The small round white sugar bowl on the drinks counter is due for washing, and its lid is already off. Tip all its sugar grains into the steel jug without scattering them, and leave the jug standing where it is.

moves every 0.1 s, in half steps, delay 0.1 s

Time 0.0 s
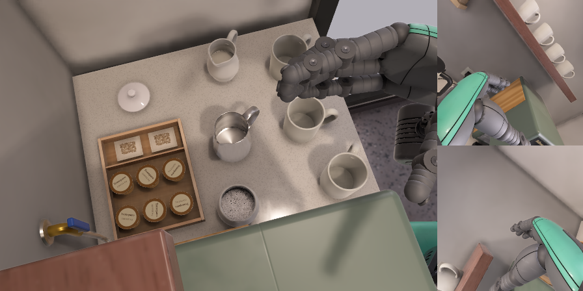C572 R521568274424496435435505576096t515488623i521606624m504606625r487607622l472604602e576653302 L590600157441503581581498559096t515512623i521394624m504394625r487393622l472396602e670678140

hold
R500506503502500499500
R498516507503498497500
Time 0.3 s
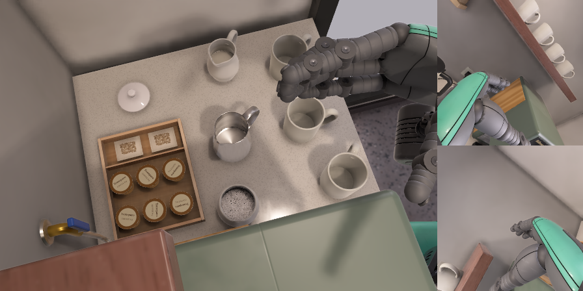C572 R521568274424496435435505576096t515488623i521606624m504606625r487607622l472604602e576653302 L590600157441503581581498559096t515512623i521394624m504394625r487393622l472396602e670678140

R493532514509494495500
R489548518513492491500
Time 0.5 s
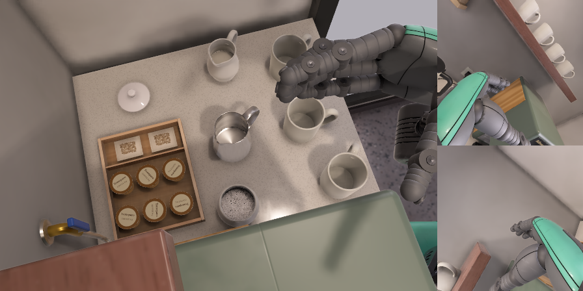C572 R521571275424498435434505575096t515488623i521606624m504606625r487607622l472604602e577654302 L590600157441503581581498559096t515512623i521394624m504394625r487393622l472396602e670678140

R486566523518490490500
R482584528521488487500
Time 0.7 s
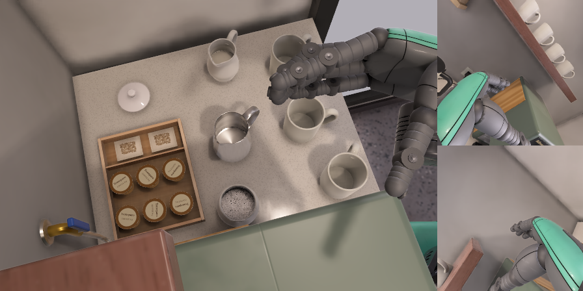C572 R520576277427504432432503574096t515488623i521606624m504606625r487607622l472604602e578657304 L590600157441503581581498559096t515512623i521394624m504394625r487393622l472396602e670678140

R481596530524486485500
R478600530524486485500
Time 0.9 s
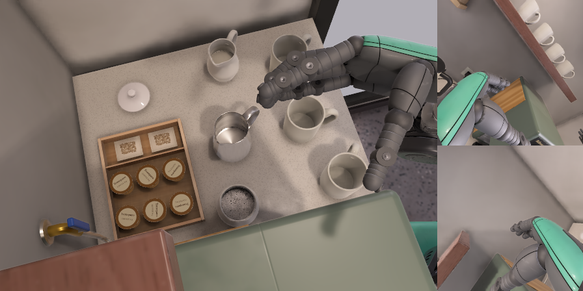C572 R519583279429510430430501571096t515488623i521606624m504606625r487607622l472604602e581663306 L590600157441503581581498559096t515512623i521394624m504394625r487393622l472396602e670678140

R478602527524488485500
R478604524525488486500e539548524
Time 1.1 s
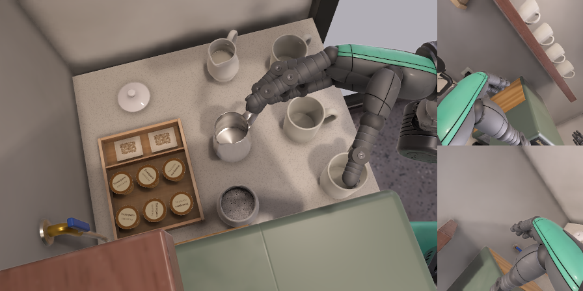C572 R516597283435522427425499567096t515488623i521606624m504606625r487607622l472604602e584668309 L590600157441503581581498559096t515512623i521394624m504394625r487393622l472396602e670678140

R480604523525488486500e541544523
R480604523522488486500e540542519
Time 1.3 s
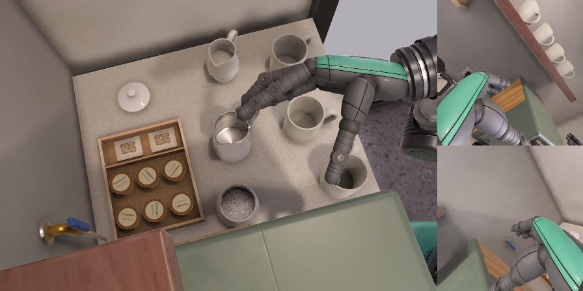C572 R515605285438529427423498564096t515488623i521606624m504606625r487607622l472604602e588674310 L590600157441503581581498559096t515512623i521394624m504394625r487393622l472396602e670678140

R480604520522488486500
R480606517524488488500
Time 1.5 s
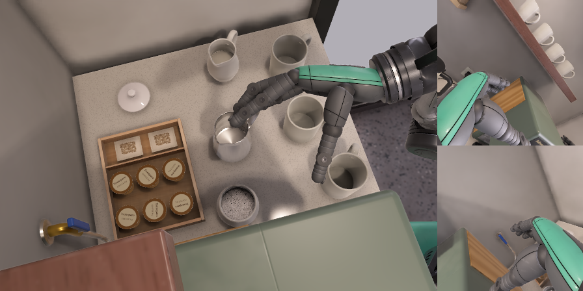C572 R513619288444540427420497560096t515488623i521606624m504606625r487607622l472604602e593678312 L590600157441503581581498559096t515512623i521394624m504394625r487393622l472396602e670678140

R481606514524490488500
R481606511522490486500
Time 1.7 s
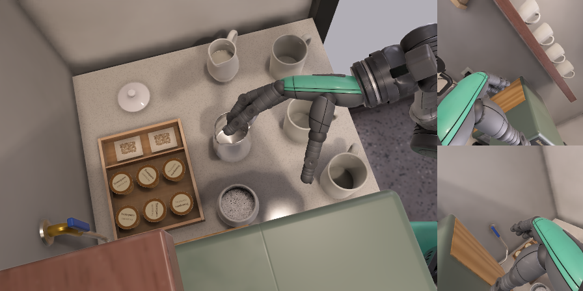C572 R511627289448546428418496557096t515488623i521606624m504606625r487607622l472604602e597682313 L590600157441503581581498559096t515512623i521394624m504394625r487393622l472396602e670678140

R482606510522490486500
R481608509524490488500
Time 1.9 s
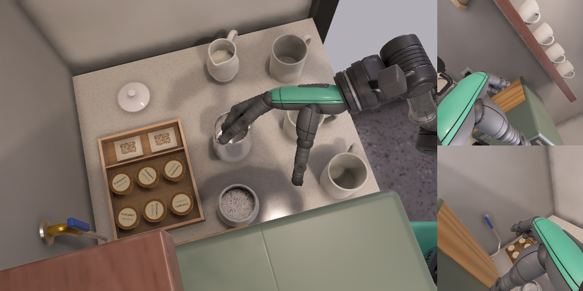C572 R510638290453554430415496553096t515488623i521606624m504606625r487607622l472604602e600685314 L590600157441503581581498559096t515512623i521394624m504394625r487393622l472396602e669678140

R484608506524490488500
R484608503524490488500
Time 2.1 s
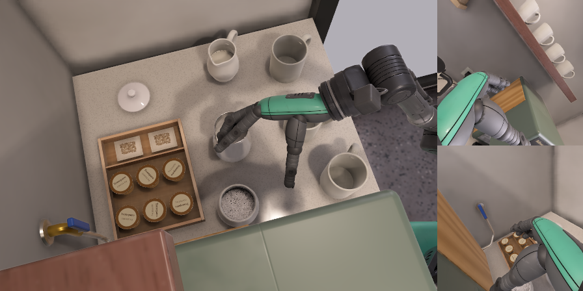C572 R507652291460563434413495549096t515488623i521606624m504606625r487607622l472604602e604687315 L590600157441503581581498559096t515512623i521394624m504394625r487393622l472396602e669678140

R486606499524490488500
R486606493524492488500
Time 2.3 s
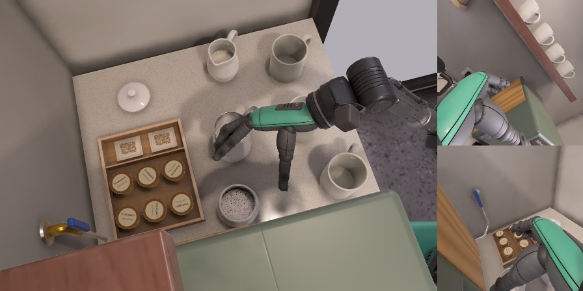C572 R506664292465570438411496545096t515488623i521606624m504606625r487607622l472604602e607689316 L590600157441503581581498559096t515512623i521394624m504394625r487393622l472396602e670678140

R489596491521492490500
R494584490518494490500
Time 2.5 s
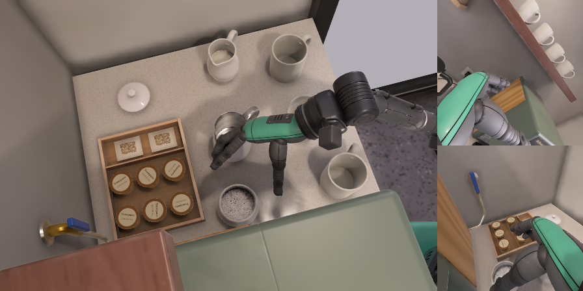C572 R505675291471576443409496542096t515488623i521606624m504606625r487607622l472604602e609690317 L590600157441503581581498559096t515512623i521394624m504394625r487393622l472396602e670678140

R496562490515496493500
R498544491510496494500e507498508
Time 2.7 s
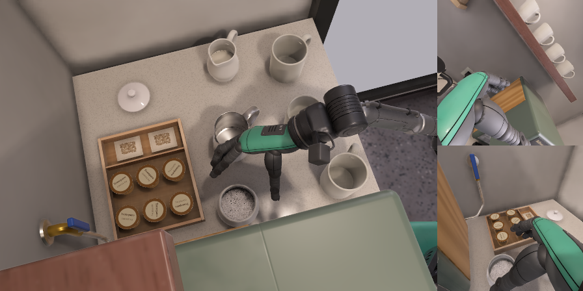C572 R505683291474581446408497540096t515488623i521606624m504606625r487607622l472604602e611691317 L590600157441503581581498559096t515512623i521394624m504394625r487393622l472396602e670678140

R500524494506498498500
hold
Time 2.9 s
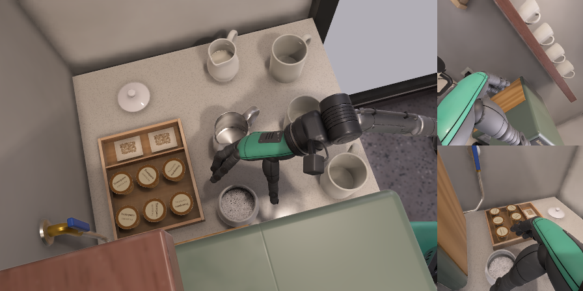C572 R504687290477583449408498538096t515488623i521606624m504606625r487607622l472604602e611691317 L590600157441503581581498559096t515512623i521394624m504394625r487393622l472396602e670678140

R502502499
hold
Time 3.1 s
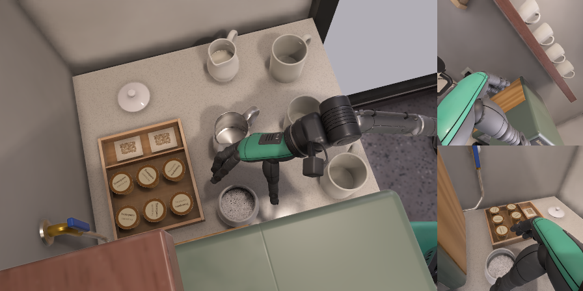C572 R505688290476583449408497539096t515488623i521606624m504606625r487607622l472604602e612691318 L590600157441503581581498559096t515512623i521394624m504394625r487393622l472396602e670678140

hold
R497508497
R493522492
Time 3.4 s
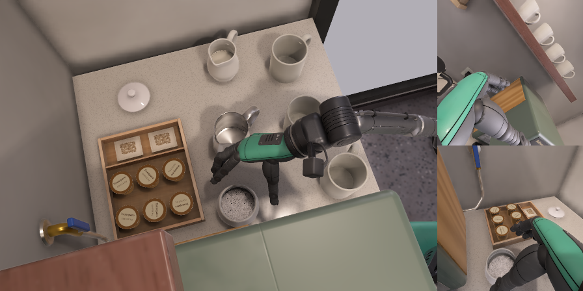C572 R505688290476583449408497539096t515488623i521606624m504606625r487607622l472604602e612691318 L590600157441503581581498559096t515512623i521394624m504394625r487393622l472396602e670678140

R491542487
R488558484
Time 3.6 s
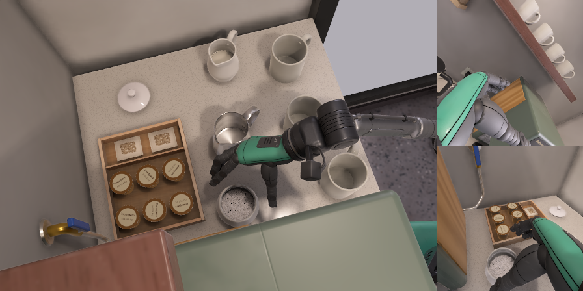C572 R504691289476583449408497539096t515488623i521606624m504606625r487607622l472604602e612691317 L590600157441503581581498559096t515512623i521394624m504394625r487393622l472396602e670678140

R490570482
R491576484
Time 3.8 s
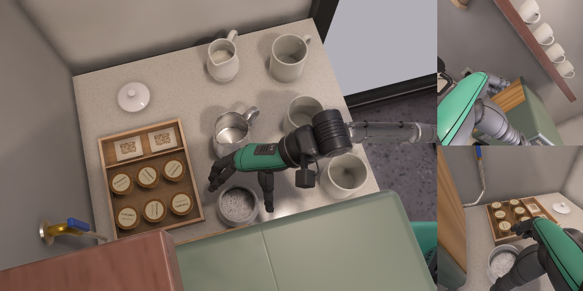C572 R503695287477583449408497538096t515488623i521606624m504606625r487607622l472604602e613693316 L590600157441503581581498559096t515512623i521394624m504394625r487393622l472396602e670678140

R494568487
R495554491t500502501i500498501m500497500r500497500l500498501
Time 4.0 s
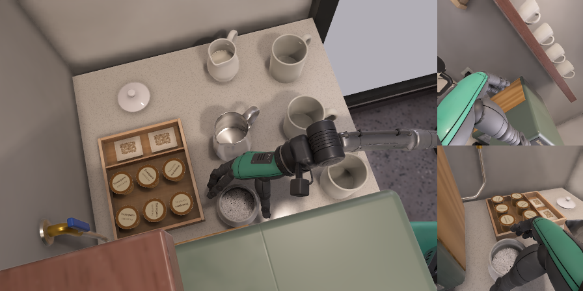C572 R502705285477583449408498538096t515488623i521606624m504606625r487607622l472604602e615694314 L590600157441503581581498559096t515512623i521394624m504394625r487393622l472396602e670678140

R497538497t500505501i500495501m500495500r500495500l500497502
R500528497t500504501m500495500r500495500
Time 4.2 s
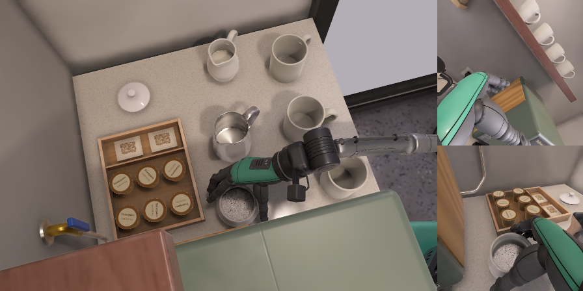C572 R501710285477583449408497538096t515489623i521604625m504605625r488605622l472603603e616696313 L590600157441503581581498559096t515512623i521394624m504394625r487393622l472396602e670678140

R500514497t500506501i500494500m500495500r500495500
Rt500506500i500495500m500495500r500495500l500497502
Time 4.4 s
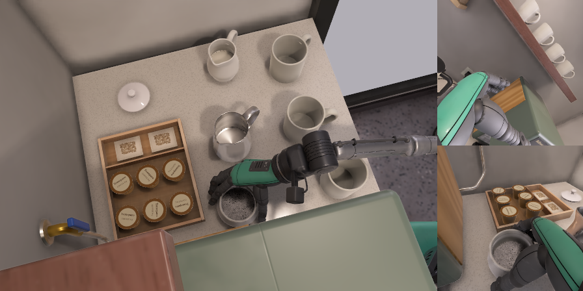C572 R501712284476583449408497538094t515492624i521601625m504602625r488602622l472602604e616696312 L590600157441503581581498559096t515512623i521394624m504394625r487393622l472396602e670678140

R500500500i500495500m500495500r500495500l500496502
R500500500t500504500i500495500m500495500r500495500
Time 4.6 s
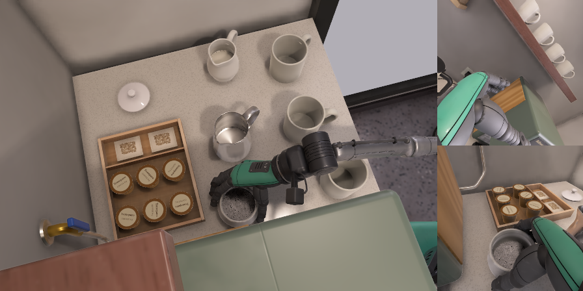C572 R501713284477583449408497538087t515496625i521597625m504599625r488599622l472601604e617696312 L590600157441503581581498559096t515512623i521394624m504394625r487393622l472396602e670678140

Rt500505500i500495500m500499500r500495500
R500500500t500501500i500499500r500495500l500498501
Rt500514501i500494501m500497500r500496500l501494503
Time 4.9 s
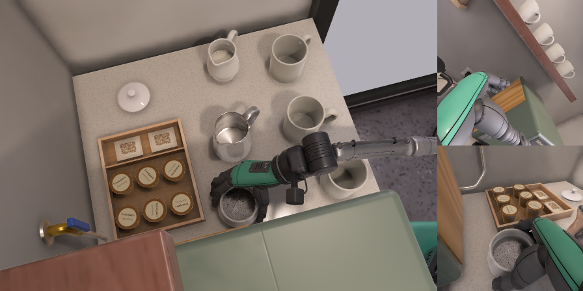C572 R501713284476583449408497538082t515498624i521594625m504596625r488594622l472598606e617696312 L590600157441503581581498559096t515512623i521394624m504394625r487393622l472396602e670678140

R500500500t501528500i500487501m500492500
Rt502539497i499481500m500489500r500495500
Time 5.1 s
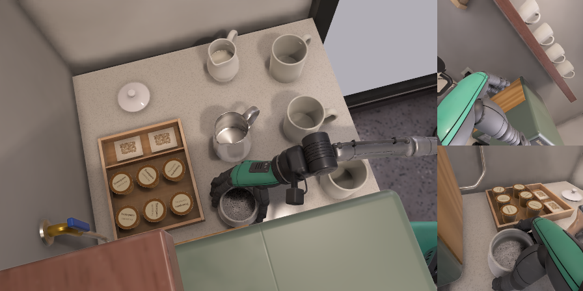C572 R501713284476583449408497538082t515498624i521594625m504597625r488592622l472596607e617696312 L590600157441503581581498559096t515512623i521394624m504394625r487393622l472396602e670678140

Ri499481500
R500500500i499479500m500488500r500494500l500499501
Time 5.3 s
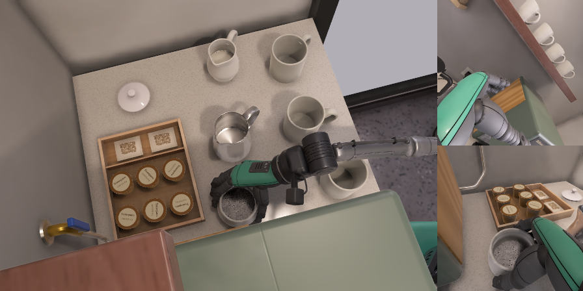C572 R501713284476583449408497538079t516501624i521593625m504596625r487592621l473592608e617696312 L590600157441503581581498559096t515512623i521394624m504394625r487393622l472396602e670678140

hold
hold
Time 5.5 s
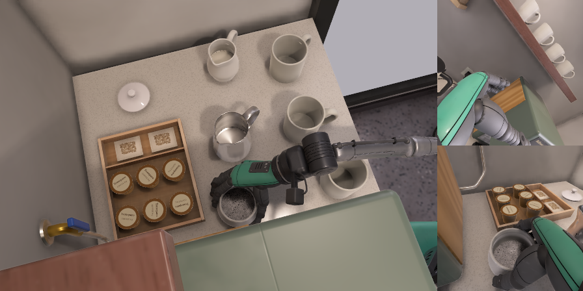C572 R501713284476583449408497538078t516501625i521593625m503596625r487592621l473591608e617696312 L590600157441503581581498559096t515512623i521394624m504394625r487393622l472396602e670678140

R500486500t500537496r501494500
R500468503
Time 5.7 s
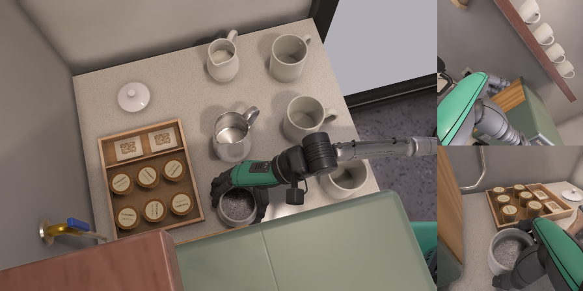C572 R501713284476583449408497538078t516501625i521593625m503596625r487592621l473589609e617696312 L590600157441503581581498559096t515512623i521394624m504394625r487393622l472396602e670678140

R498438507
R502416514503498500500
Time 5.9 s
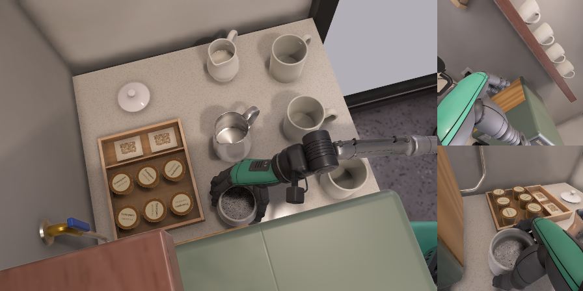C572 R501711284476583449408497539078t516501625i521593625m503596625r487592621l473589609e616696312 L590600157441503581581498559096t515512623i521394624m504394625r487393622l472396602e670678140

R501402526514496498500 L503498500
R499400535524494498500
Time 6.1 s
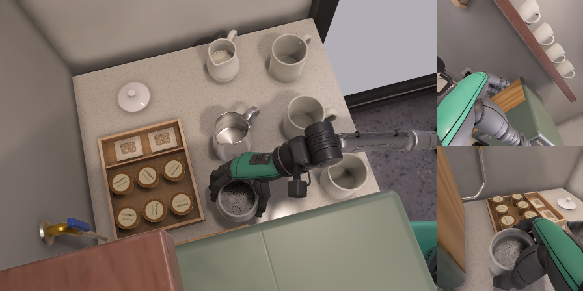C572 R501701286477584450407497538078t515501625i521593625m503596625r487592621l473589609e614694313 L590600157441503581581498559096t515512623i521394624m504394625r487393622l472396602e670678140

R495414544533492495500
R496430548536492496500
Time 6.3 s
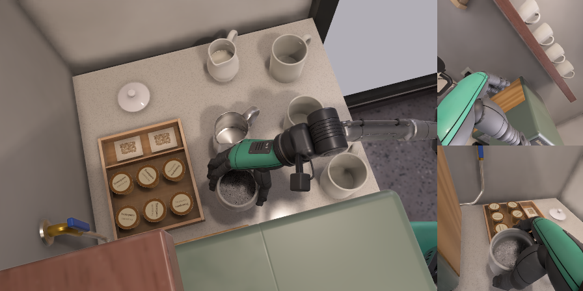C572 R501691290479588458407495535078t515501625i521593625m503596625r487592621l473589609e610690317 L590600157441503581581498559096t515512623i521394624m504394625r487393622l472396602e670678140

R496448551537492494500
R498458552537492497500
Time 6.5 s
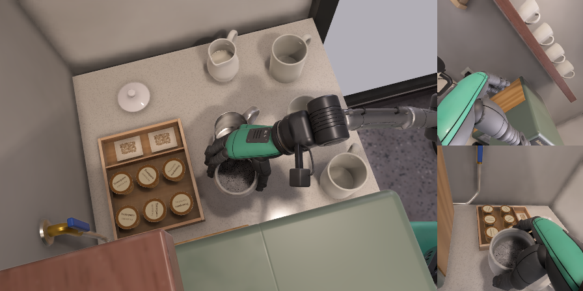C572 R501685296482593469406492532078t515501625i521593625m503596625r487592621l473589609e605685321 L590600157441503581581498559096t515512623i521394624m504394625r487393622l472396602e670678140

R497466555537490497500
R497472558539490496500
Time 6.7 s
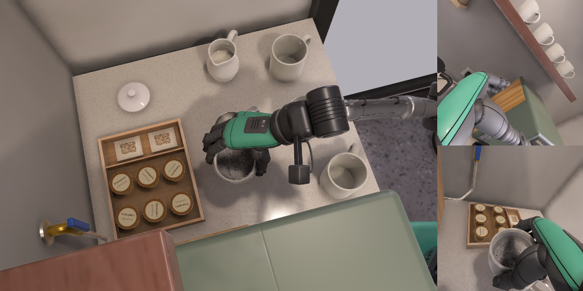C572 R501682300484596478405491529078t515501625i521593625m503596625r487592621l473589609e603680324 L590600157441503581581498559096t515512623i521394624m504394625r487393622l472396602e670678140

R497478561539492496500
R497482566537492497500
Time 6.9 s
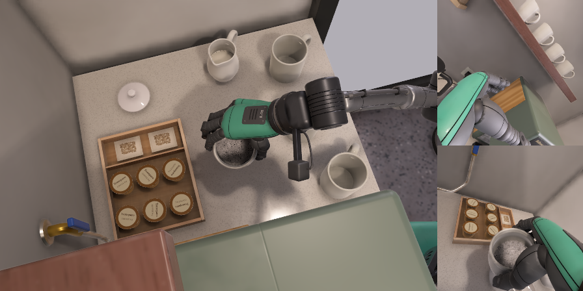C572 R500679308487599494403489523078t515501625i521593625m503596625r487592621l473589609e602676328 L590600157441503581581498559096t515512623i521394624m504394625r487393622l472396602e670678140

R496490572536492496500
R496494578536492496500
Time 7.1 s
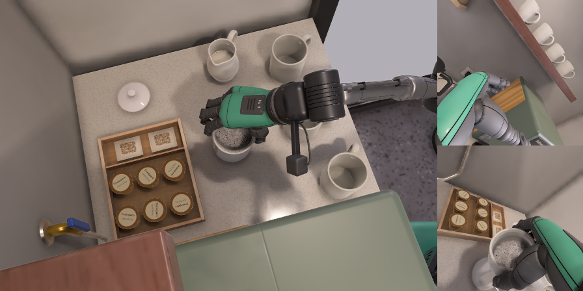C572 R500678316488599506403487519078t516501625i521593625m503596625r487592621l473589609e602672331 L590600157441503581581498559096t515512623i521394624m504394625r487393622l472396602e670678140

R497498576531494497500
R498502568524494498500t499536496m502488499
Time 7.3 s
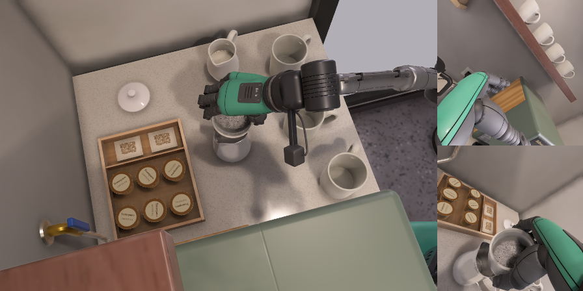C572 R500678322490598515402487516078t516501625i521593625m503596625r487592621l473589609e602669334 L590600157441503581581498559096t515512623i521394624m504394625r487393622l472396602e670678140

R499502554517496498500
R500502537510498499500e509490513
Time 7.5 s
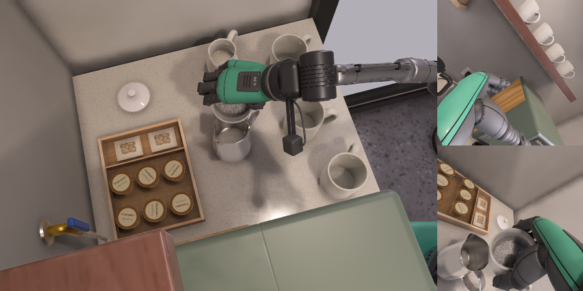C572 R500678331491596525401488512079t515501624i521593625m504596625r487592621l473589609e603668336 L590600157441503581581498559096t515512623i521394624m504394625r487393622l472396602e670678140

R501500520506500500500
hold
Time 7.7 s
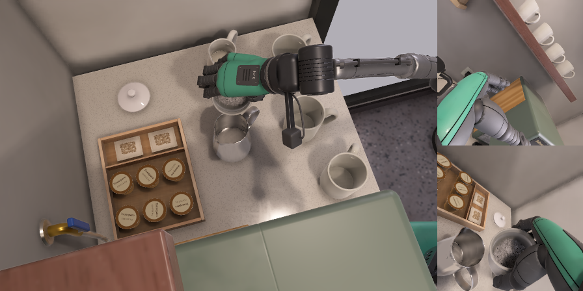C572 R500679334491596527401488511079t515501624i522593625m504596625r487592621l473589609e604667337 L590600157441503581581498559096t515512623i521394624m504394625r487393622l472396602e670678140

hold
hold
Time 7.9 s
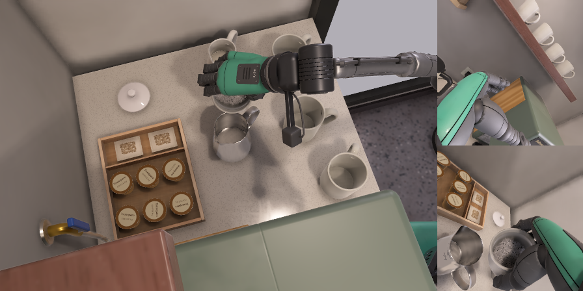C572 R500679335491595528401487511079t515501624i522593625m504596625r487592621l473589609e605666338 L590600157441503581581498559096t515512623i521394624m504394625r487393622l472396602e670678140

R499496498
hold
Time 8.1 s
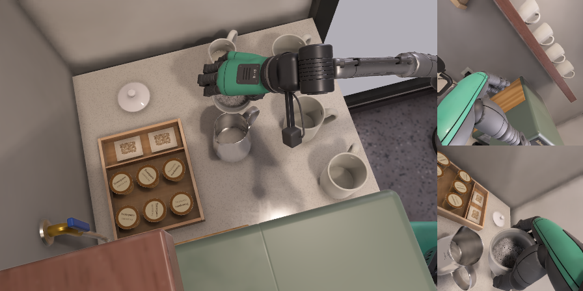C572 R500679335491595528401487511079t515501624i522593625m504596625r487592621l473589609e605667337 L590600157441503581581498559096t515512623i521394624m504394625r487393622l472396602e670678140

hold
hold
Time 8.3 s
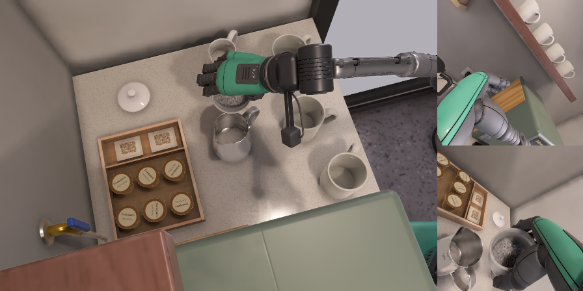C572 R500678335491595528401487511079t515501624i522593625m504596625r487592621l473589609e604666337 L590600157441503581581498559096t515512623i521394624m504394625r487393622l472396602e670678140

hold
Rt501537497i498480500
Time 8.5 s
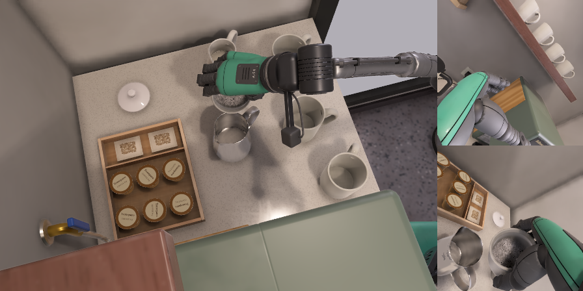C572 R500678335491595528401487511079t515501624i522593625m504596625r487592621l473589609e604666337 L590600157441503581581498559096t515512623i521394624m504394625r487393622l472396602e670678140

hold
hold
